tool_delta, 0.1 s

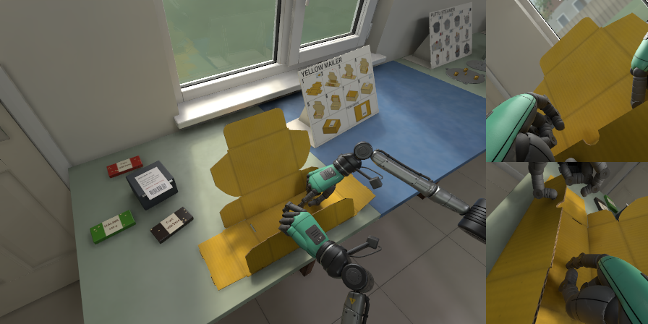R 221 676 493, -10 99 -2, -95 -11 -28, 0, tips 33 78 94, 29 112 121, 5 40 64, -10 38 59, -22 38 55. L 116 613 378, -40 74 54, 43 67 -61, 23, tips 16 -21 106, 17 -73 107, 6 -43 74, -10 -41 66, -21 -39 60. Base. Camera 679, -1 70 71, 100 2 0

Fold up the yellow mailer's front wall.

R500494514507500500500t500501499i498476506m500500500r500500500l500500500 L502495522500499499496t501496499i499500500m500500500r500500500l500500500
